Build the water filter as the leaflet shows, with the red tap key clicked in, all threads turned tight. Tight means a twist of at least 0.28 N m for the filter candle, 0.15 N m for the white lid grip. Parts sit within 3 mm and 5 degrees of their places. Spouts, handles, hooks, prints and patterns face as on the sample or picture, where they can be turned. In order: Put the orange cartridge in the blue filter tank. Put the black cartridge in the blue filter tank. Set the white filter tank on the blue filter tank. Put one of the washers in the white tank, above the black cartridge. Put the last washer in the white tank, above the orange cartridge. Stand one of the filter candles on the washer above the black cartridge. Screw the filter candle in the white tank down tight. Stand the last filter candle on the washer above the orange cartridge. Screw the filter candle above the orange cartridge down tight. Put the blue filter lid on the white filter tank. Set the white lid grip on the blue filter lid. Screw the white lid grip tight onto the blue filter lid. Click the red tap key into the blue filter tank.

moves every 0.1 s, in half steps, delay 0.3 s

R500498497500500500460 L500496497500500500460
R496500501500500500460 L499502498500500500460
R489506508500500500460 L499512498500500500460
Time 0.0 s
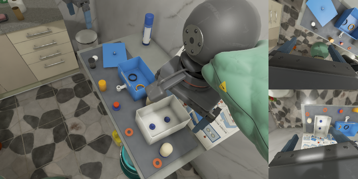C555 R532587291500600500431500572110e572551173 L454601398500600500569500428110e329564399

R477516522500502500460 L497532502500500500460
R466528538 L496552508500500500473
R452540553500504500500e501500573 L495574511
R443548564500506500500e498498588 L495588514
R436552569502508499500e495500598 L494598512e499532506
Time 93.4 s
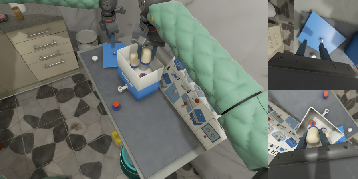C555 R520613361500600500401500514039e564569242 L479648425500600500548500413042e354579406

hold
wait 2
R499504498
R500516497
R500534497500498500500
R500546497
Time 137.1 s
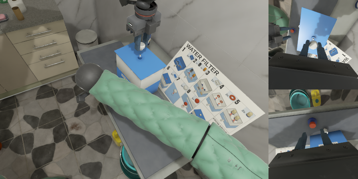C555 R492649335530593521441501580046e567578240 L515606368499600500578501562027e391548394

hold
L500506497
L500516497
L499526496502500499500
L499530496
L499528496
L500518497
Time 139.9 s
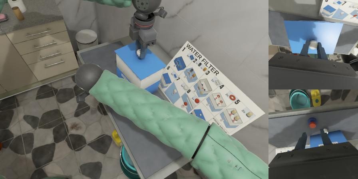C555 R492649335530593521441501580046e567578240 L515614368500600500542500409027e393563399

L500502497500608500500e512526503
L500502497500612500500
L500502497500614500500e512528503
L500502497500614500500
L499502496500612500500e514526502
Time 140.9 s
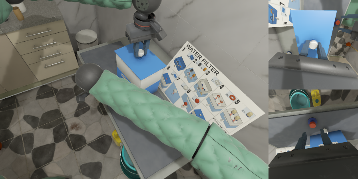C555 R492649335530593521441501580046e567578240 L515614368500600500405500470027e394572401

L500502497500610500500e513522501
L500502497500612500500
L500502497500614500500e513522501
L500502497500606500500
L500502497500566500500
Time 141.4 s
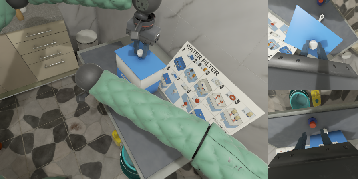C555 R492649335530593521441501580046e567578240 L515614368500600500423500564027e395576401

hold
hold
hold
L500496497
hold
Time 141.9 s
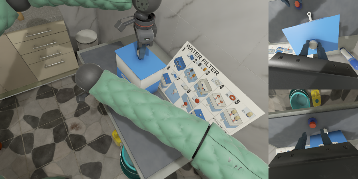C555 R492649335530593521441501580046e567578240 L515614368500600500483500599027e395579401

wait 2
L498500497500498500512
L498502497500492500500
L500502497500466500500
L500498497500434500500
L500496497500408500500e508492497
L499496496501394502500
L499496496501390502500e509488496
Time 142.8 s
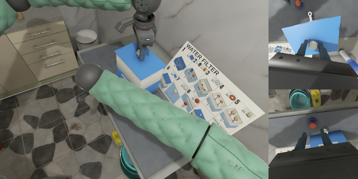C555 R492649335530593521441501580046e567578240 L515615368500600500473500596039e395579402

L500496497500388500500
L499496498500386500500
L499496498500386500500e503492498
L500496497500388500500
L500496497500386500500e506484495
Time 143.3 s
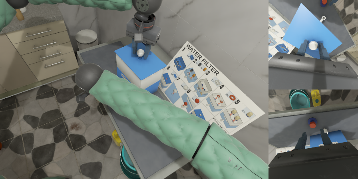C555 R492649335530593521441501580046e567578240 L515615368500600500407500536039e395575401

L499496496501388502500
L500494497501384502500
L500496497500384500500e508492497
L499496498500388500500
L498496497500386500500e506486495
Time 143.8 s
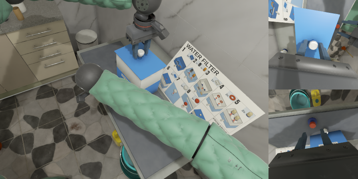C555 R492649335530593521441501580046e567578240 L515615368500600500420499440039e394571400

L499498496500388500500
L500496497502388499500e508486494
L500496497500388500500
L500496497500388500500e508486494
L500498497500390500500
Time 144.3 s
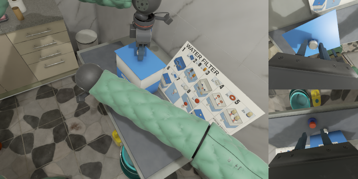C555 R492649335530593521441501580046e567578240 L515615368500600499501499400039e393566400

L500496497500388500500e508484494
L500498497500386500500
L500494497500388500500e511482492
L498498497500388500500
L500496497500386500500e509480491
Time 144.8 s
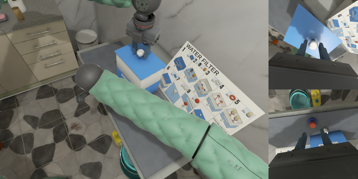C555 R492649335530593521441501580046e567578240 L515615368500600500591500458039e392561398

L500496497500394500461
L500494497500436500500
L499496498500480500500
L500498497500522500500
L500498497500550500500e512518503
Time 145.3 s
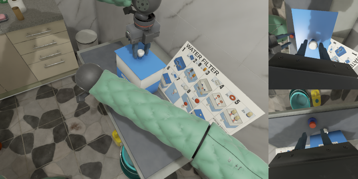C555 R492649335530593521441501580046e567578240 L515614368500600500585500553039e392554396

L499498496500580500500
L499498496502602499500e510530507
L500498497502612499500
L500498497500616500500e515532507
L500498497500614500500
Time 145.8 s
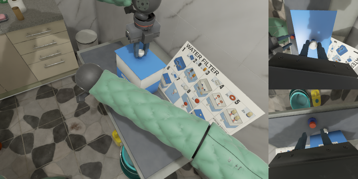C555 R492649335530593521441501580046e567578240 L515614368500600500595500532027e392556397

L500498497500616500500e512532506
L500498497500614500500
L500498497500616500500e514532505
L500498497500614500500
L499498498500616500500e512526503
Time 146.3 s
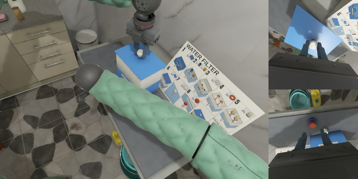C555 R492649335530593521441501580046e567578240 L515614368500600500576500436027e393562399

L499498498500616500500
L499498496500614500500e512526503
L499498496500614500500
L500498497500614500500e510524503
L500498497500616500500
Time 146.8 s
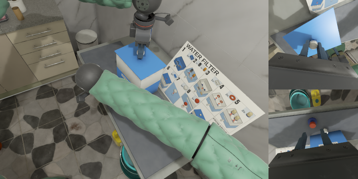C555 R492649335530593521441501580046e567578240 L515614368500600500483500401027e394568400

L500498497500616500500e511524502
L500498497500616500500
L500498497500614500500e513520501
L500498497500616500500
L499498496500614500500
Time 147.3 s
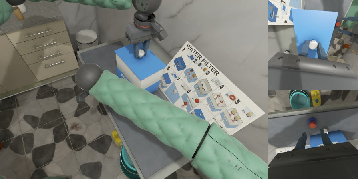C555 R492649335530593521441501580046e567578240 L515614368500600500406500465027e394572401

L498498497500616500500e513524501
L499498498500616500500
L500498497500616500500e510518500
L500498497500608500500
L500498497500568500500
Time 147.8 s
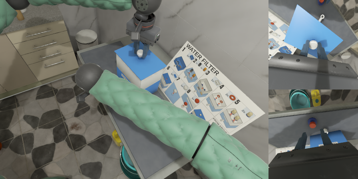C555 R492649335530593521441501580046e567578240 L515614368500600500423500563027e395577401

L500498497500526500500
hold
hold
L500498497500496500512
L500498497500490500500
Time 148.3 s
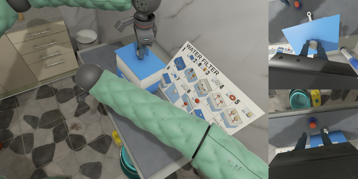C555 R492649335530593521441501580046e567578240 L515614368500600500484500599027e395579402

L500498497500464500500
L498496497500434500500e506496498
L498494497500408500500
L499496496501394502500e508490497
L500498497501390502500
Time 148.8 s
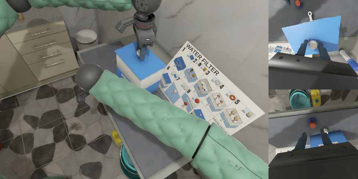C555 R492649335530593521441501580046e567578240 L515615368500600500473500596039e395580402

L500496497500386500500e509490496
L499496498500388500500
L499496498500388500500e505488496
L500498497500388500500
L500496497500384500500
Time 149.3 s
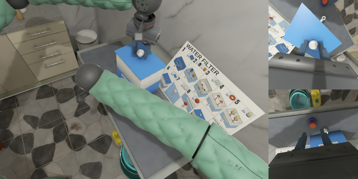C555 R492649335530593521441501580046e567578240 L515614368500600500411500545039e395576401

L499496496500388500500e508492497
L500496497500388500500
L500498497500386500500e506486495
L500498497500384500500
L500494497501386502500
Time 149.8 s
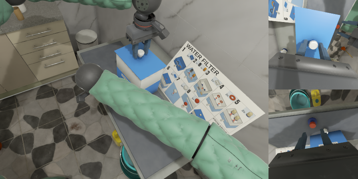C555 R492649335530593521441501580046e567578240 L515614368500600500421500439039e394572401

L499496496500388500500e509490496
L500498497500386500500
L499496498500388500500e508484494
L499498498500388500500
L500496497500386500500e505482494
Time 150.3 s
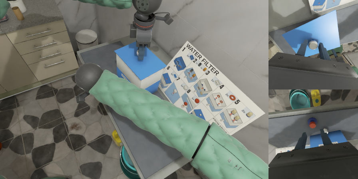C555 R492649335530593521441501580046e567578240 L515615368500600500511500401039e393567400

L499496496500388500500
L499496496500386500500e510482493
L500496497500386500500
L500496497500388500500e510484493
L500498497500386500500
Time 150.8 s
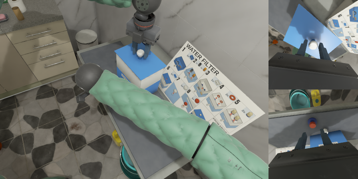C555 R492649335530593521441501580046e567578240 L515614368500600500591500458039e392561398

L500496497500394500461e509482491
L500496497500432500500
L499496496500480500500
L500498497502522499500
L499500498502550499500
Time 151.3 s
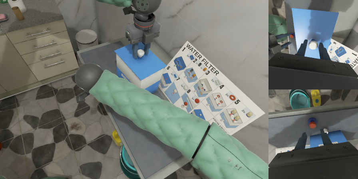C555 R492649335530593521441501580046e567578240 L515615368500600500589500546039e392555396

L499502498500580500500e512528506
L500504497500602500500
L500504497502614499500e511536509
L500506497500614500500
L500506497500618500500e513536508
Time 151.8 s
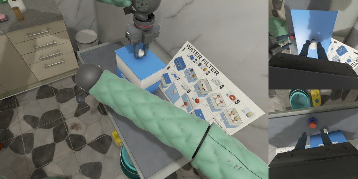C555 R492649335530593521441501580046e567578240 L515615368500600500594500534027e392556397

L500506497500616500500
L500506497500616500500e512534506
L500506497500616500500
L500506497500616500500e511530505
L500506497500616500500
